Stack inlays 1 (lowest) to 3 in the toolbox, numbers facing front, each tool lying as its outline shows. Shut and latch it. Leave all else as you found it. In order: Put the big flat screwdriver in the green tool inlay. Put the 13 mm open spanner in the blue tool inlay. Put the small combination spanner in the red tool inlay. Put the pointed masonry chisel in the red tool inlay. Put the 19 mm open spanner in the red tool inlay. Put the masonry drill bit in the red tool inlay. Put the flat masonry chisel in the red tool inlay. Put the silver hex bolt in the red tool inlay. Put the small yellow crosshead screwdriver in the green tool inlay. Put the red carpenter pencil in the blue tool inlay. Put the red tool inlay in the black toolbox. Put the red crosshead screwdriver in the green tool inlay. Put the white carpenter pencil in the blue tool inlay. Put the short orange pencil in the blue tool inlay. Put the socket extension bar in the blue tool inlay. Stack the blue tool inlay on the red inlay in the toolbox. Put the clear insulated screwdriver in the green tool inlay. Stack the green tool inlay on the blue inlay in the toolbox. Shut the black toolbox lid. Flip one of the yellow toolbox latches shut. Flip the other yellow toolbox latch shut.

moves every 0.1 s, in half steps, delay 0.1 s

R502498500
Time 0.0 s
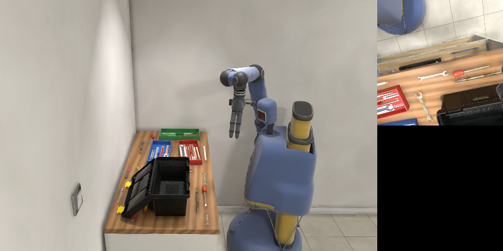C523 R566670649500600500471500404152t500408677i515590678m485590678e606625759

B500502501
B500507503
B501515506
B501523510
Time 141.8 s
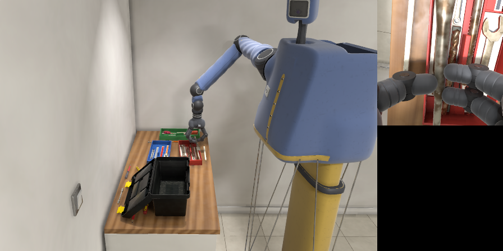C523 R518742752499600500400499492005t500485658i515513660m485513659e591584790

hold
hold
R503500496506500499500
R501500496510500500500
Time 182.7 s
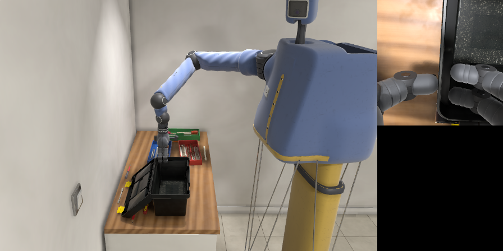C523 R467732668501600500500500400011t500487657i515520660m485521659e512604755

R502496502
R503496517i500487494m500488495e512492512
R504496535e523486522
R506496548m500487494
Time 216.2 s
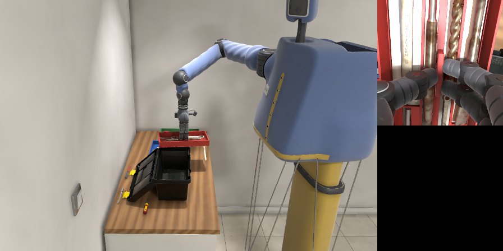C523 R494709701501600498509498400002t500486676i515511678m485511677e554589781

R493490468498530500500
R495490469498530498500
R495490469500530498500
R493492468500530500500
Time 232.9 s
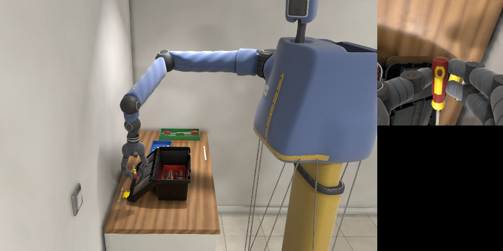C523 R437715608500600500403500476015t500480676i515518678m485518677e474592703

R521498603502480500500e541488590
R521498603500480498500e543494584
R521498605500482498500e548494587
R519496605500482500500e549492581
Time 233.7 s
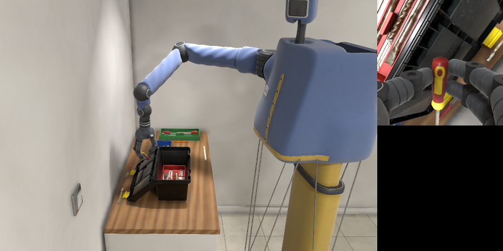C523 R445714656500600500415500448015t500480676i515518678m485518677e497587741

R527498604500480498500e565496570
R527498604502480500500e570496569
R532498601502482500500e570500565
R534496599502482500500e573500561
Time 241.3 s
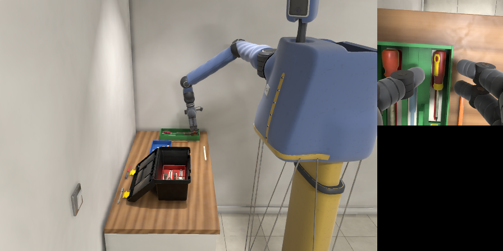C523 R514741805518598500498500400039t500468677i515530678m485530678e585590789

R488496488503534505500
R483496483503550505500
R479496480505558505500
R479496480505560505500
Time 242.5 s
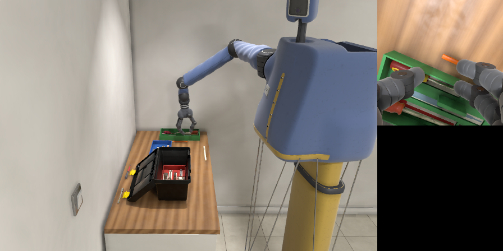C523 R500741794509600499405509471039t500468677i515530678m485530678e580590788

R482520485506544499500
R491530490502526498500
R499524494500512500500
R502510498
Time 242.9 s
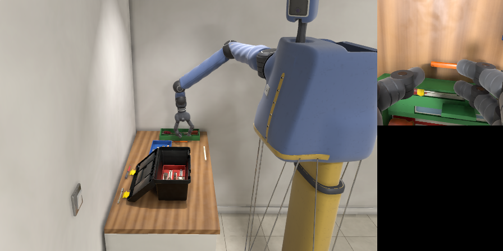C523 R496748792511599499401511501039t500468677i515530678m485530678e571592787

R502498498
hold
hold
hold
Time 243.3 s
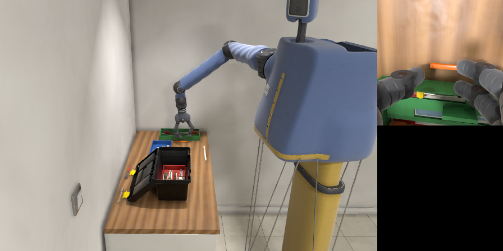C523 R496748792511599499401511500039t500468677i515530678m485530678e572592787

R504516501502498500500e476502496
R506534503
R504532503500498500500
R508528501500498500500
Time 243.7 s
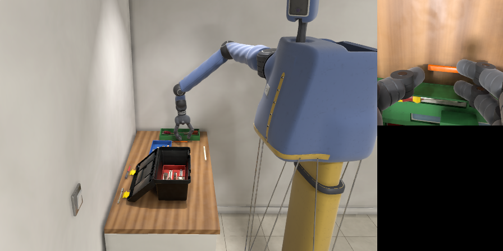C523 R497754792511599500401511499039t500468677i515530678m485530678e567593785

R504522501
R504516499
R503508496
Rm500502500
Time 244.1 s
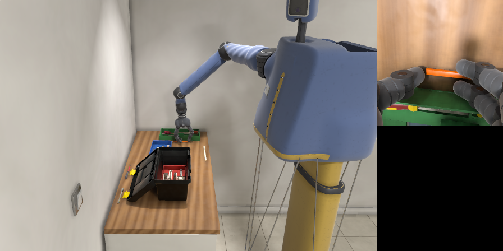C523 R496758793510599500401510499038t500468677i515529677m485529678e565594785

hold
Ri500502501
R505504495m500503501
R505504481
R506502465i500503502
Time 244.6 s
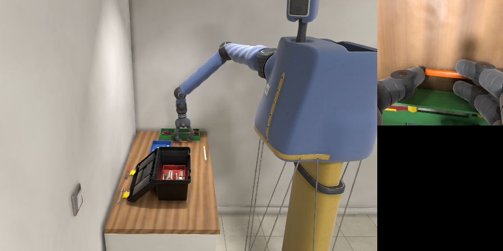C523 R496758792509600500400509499038t500468677i515529677m485529677e566594785

R506502454m500504502
R504502452i500504502
R503500456i500505502
R503502460
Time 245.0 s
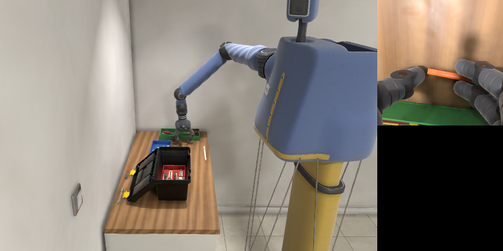C523 R497758783510600501400510499039t500468677i515529678m485530678e566594785

R504502476m500503501
R504500489i500505501
R505488495500500502500
R505472497499500506500i500504501
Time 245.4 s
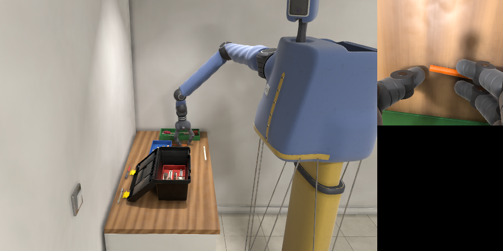C523 R497757780510600501400510499040t500468677i515530678m485531678e566594785

R506454499499500508500i500499500m500499500
R505446497498498510500i500497499m500498499
R503454496498498510500
R502468498499500508500
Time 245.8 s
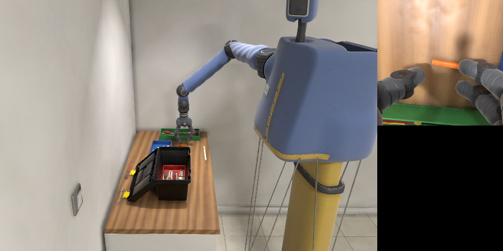C523 R497748780503600500400503498041t500468677i515532678m485532678e579590788

R500482500
hold
hold
hold
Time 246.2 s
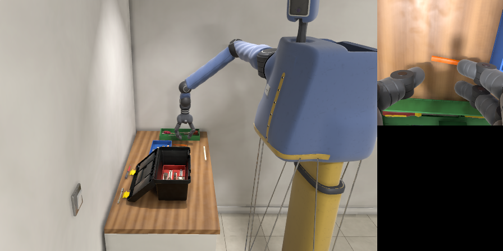C523 R497746780500600499400500498040t500468677i515531678m485531678e581590789

hold
hold
hold
R505496497
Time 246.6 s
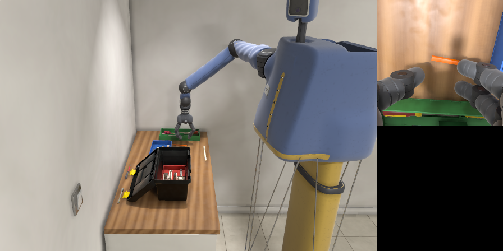C523 R497746780500600499400500498040t500468677i515531678m485531678e581590789

hold
R502496498
hold
hold
R502482498
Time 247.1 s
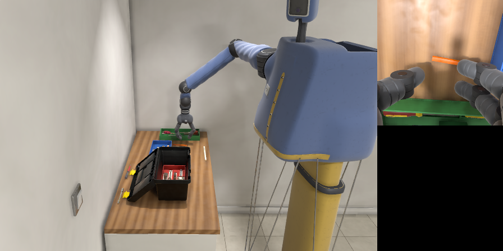C523 R497745780500600499400500498040t500468677i515531678m485531678e581590789

R502470498
R502476498
hold
hold
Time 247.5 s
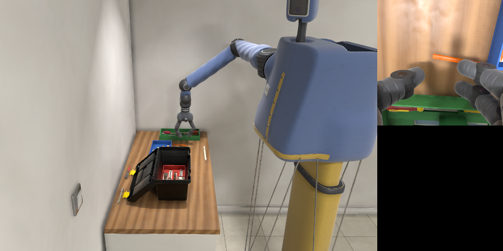C523 R497741780500600499400500498040t500468677i515531678m485531678e584589789

hold
hold
Rt500499500
Rt500491503i500508503m500508503
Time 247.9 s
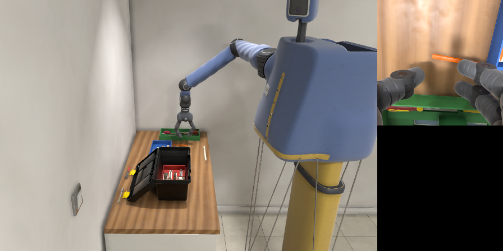C523 R497742780500600499400500498040t500468677i515531678m485531678e584589789

Rt500474506i500523504m500523504
Rt500451503i500544503m500544503
Rt500451497i500545498m500546498
Rt500470495i500532496
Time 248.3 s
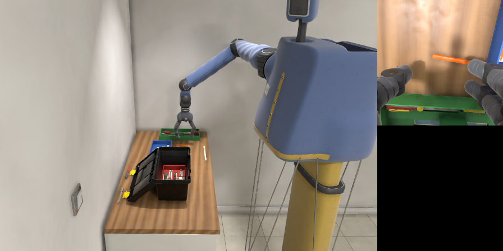C523 R497742780500600499400500498109t500431683i515563683m485563683e584589789

Rt500484495i500520496m500519496
hold
Rt500495498i500505499m500505499
R505496495t500504500i500496500m500496500
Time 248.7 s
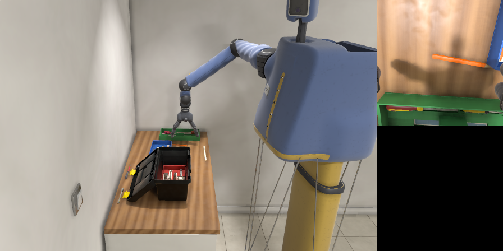C523 R497742780500600499400500498152t500408677i515591678m485590678e584589789

R516496480t500512500i500488500m500488500
R529496462t500512500
R545496441t500510499i500490499m500490499
R555496426t500508499i500490499m500490499
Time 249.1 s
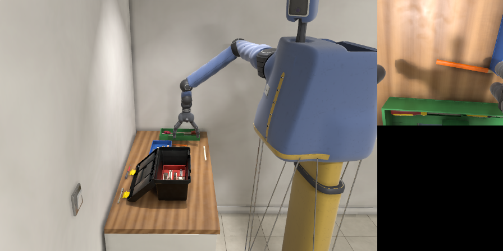C523 R501742774500600500400500498136t500420677i515579679m485578679e587588789

R560498419500502500500t500507500i500489500m500489500e526502500
R561498417t500506500i500489500m500489500
R561496417t500506500i500488500m500488500
R563498415t500507500i500489500m500489500
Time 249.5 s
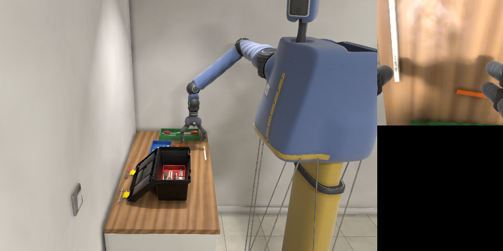C523 R514742756500600500400500499114t500428677i515566678m485565678e593588790

R561500415t500508500i500488500m500488500
R561504417t500509500i500488500m500488500
R555518424t500509500i500488498m500488497
R547532437t500509500i500488492m500488491
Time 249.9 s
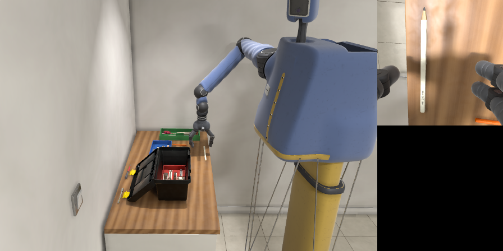C523 R526742740500600500400500499093t500437677i515553678m485552678e594587790

R531538463t500509500i500488486m500487485
R513534484t500509500i500488485m500489486
R505518495t500511494i500489490m500490491
R502502498t500512489i500490495m500490496
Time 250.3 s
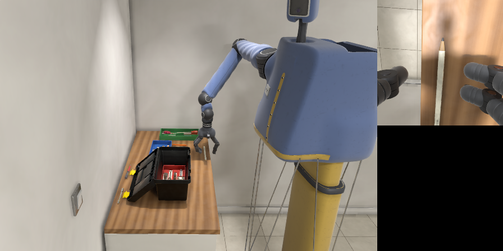C523 R533751731500600500400500499062t500449677i515534663m485534662e586590789

Rt500512485i500491499m500491499
Rt500512487i500489499m500489499
Rt500509493i500495500m500495500
Rt500507497i500495500m500495500
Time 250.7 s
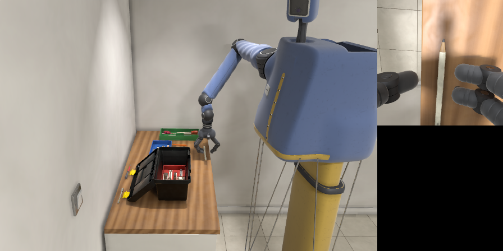C523 R533751731500600500400500499037t500464662i515524660m485524660e587590789

R500498498t500505499i500497500
R498500498t500505500
Rt500507500
Rt500506500
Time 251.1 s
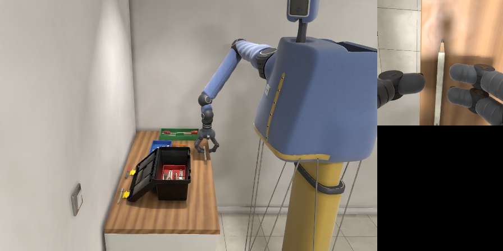C523 R532752731500600500400500499024t500473658i515519660m485519660e586590789

Rt500505500
R502496498t500500499i500499500m500499500
R502508500t500502500i500499500
R501530504t500502499i500498499m500498499
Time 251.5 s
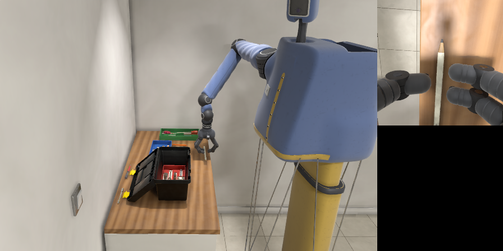C523 R532752731500600500400500499018t500478658i515518660m485519660e585590789

R501542504t500502501i500501500m500500499
R502540502i500501500m500501500
R502532500
R504524499
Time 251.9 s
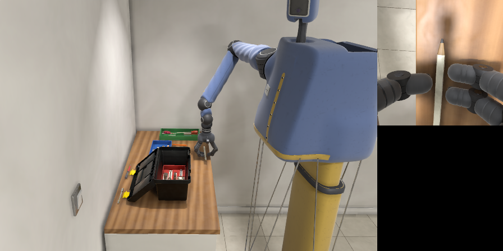C523 R532761732501600500400501499016t500480659i515518660m485518660e578593788

R504514499
R502504498
hold
Rm500500501
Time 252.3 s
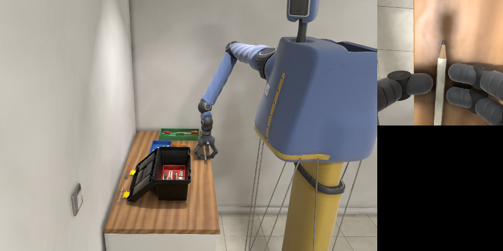C523 R532763732500600500400500499016t500480658i515519660m485519660e577594788

Ri500500501
R502500498t500500501
R502496498
R502494498t500505500i500495500m500495500
hold
Rt500505500i500495500m500495500
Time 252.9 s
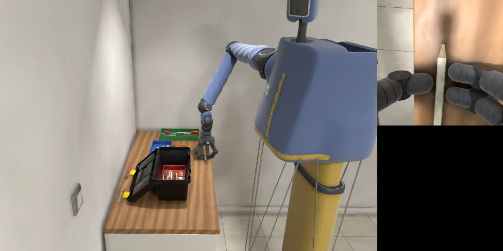C523 R532763732500600500400500499011t500482659i515516660m485516660e577593788

Rt500503500i500495500m500495500
Rt500503500i500495500m500495500
Rt500501500i500495500m500495500
Rt500500499i500499499m500499499
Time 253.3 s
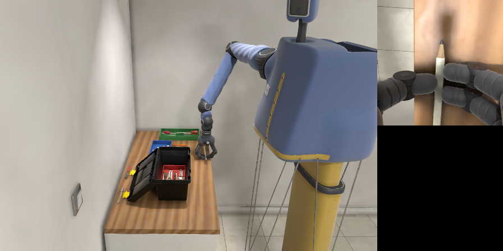C523 R532763732500600500400500499004t500486659i515512660m485512660e577593788

Rt500502498i500499498m500499498
R502494498
R502486498t500504498i500498499m500498499
R502472498t500504498i500497499m500497499
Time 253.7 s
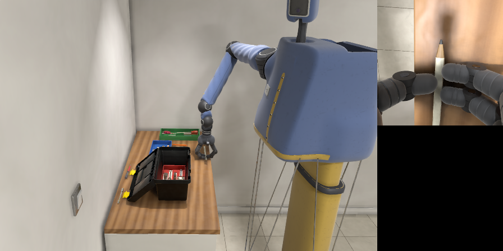C523 R532763732500600500400500499003t500485658i515511660m485511660e578593788

R500458498
R502450498t500505498i500496499m500496499
R502452498i500496498m500496498
R500464500t500505497
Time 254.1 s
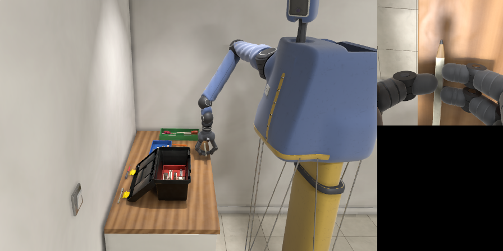C523 R532753732500600500400500499003t500486659i515511660m485511660e586589789

R500484498
hold
hold
hold
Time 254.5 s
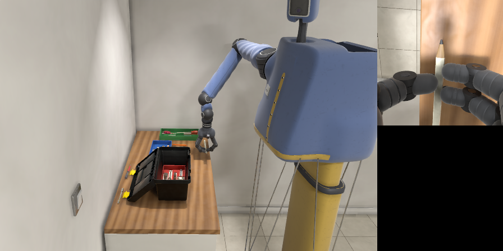C523 R532750732500600500400500499003t500486659i515511660m485511660e587589789

hold
hold
R504496499
hold
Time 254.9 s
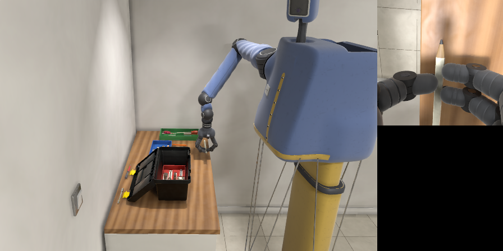C523 R532750732500600500400500499003t500486659i515511660m485511660e587589789

hold
hold
R496478501500492500500
R485460504500482500500
R470466507498464500500
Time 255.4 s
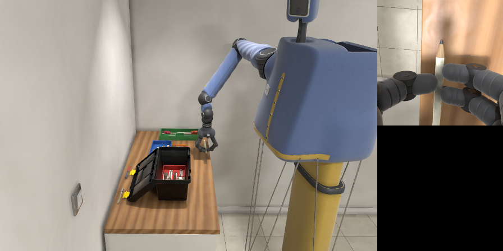C523 R531747733500600500400500495003t500486659i515511660m485511660e590588790

R453478512496446499500
R442488517496440499500
R442496517498438498500
R442498517498436498500
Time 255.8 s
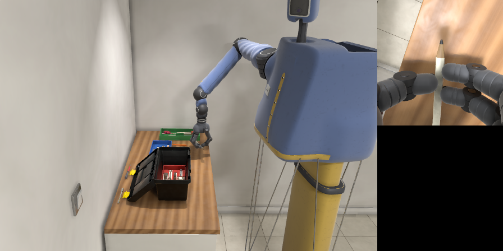C523 R521744736501600497410500456003t500486659i515511660m485511660e585589789

R442496517498436498500
R445496515498438498500
R443496515498438498500
R442496517499436496500
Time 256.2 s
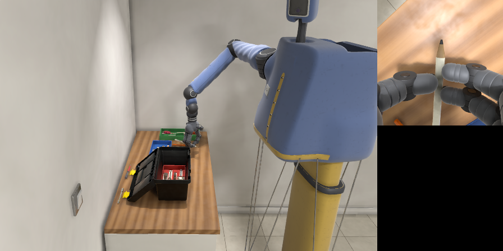C523 R508744740506600496442500418003t500486659i515511660m485511660e575591787

R443496515501436496500
R445498515501436496500e438514483
R443498515501438496500e434510481
R443496515503438496500
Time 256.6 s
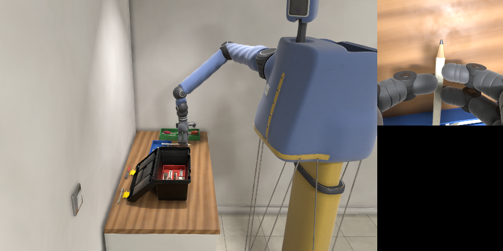C523 R494744744510599498489499401003t500486659i515511660m485511660e562594784

R445496515503436496500
R447496515503436496500
R445496515503436496500
R445496515505436497500
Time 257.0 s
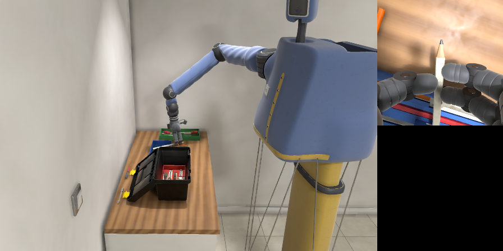C523 R481744748513599504537499407003t500486659i515511660m485511660e550596779

R443498513505438497500e444504474
R445496515507438497500e447502475
R445494515506436499500e457502479
R447496513504436499500e465502482
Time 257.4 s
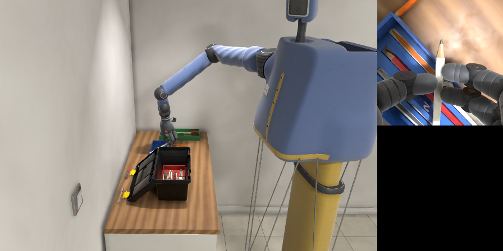C523 R468744752512598513577499436003t500486659i515511660m485511660e540597774

R447496515506438499500e463502480
R449496514506440501500
R451496512506444501500
R464498510504456501500
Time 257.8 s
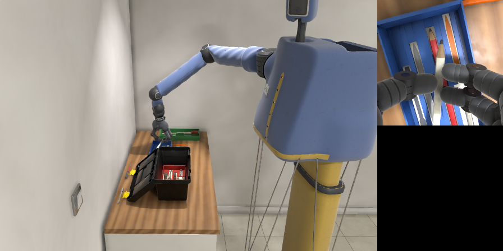C523 R456744756505598520598500478003t500486659i515511660m485511660e534596771

R477496506504470501500
R491496505502486502500
hold
hold
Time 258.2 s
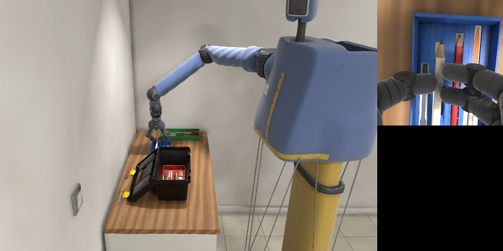C523 R451744757501598522600500497003t500486659i515511660m485511660e533596771

R503496496
hold
hold
R500508498
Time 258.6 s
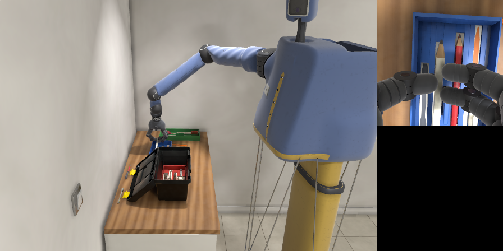C523 R451744757500598522600500497003t500486659i515511660m485511660e533596771

R500518498500498502500
R502522498
R502520498
R503520496
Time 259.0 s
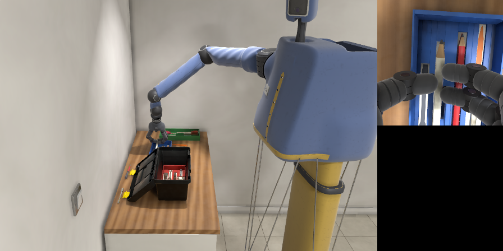C523 R451749757500598522600501498003t500486659i515511660m485511660e532598770

R503518496
R502518498
R502514498e484510489
R502506498e487506492
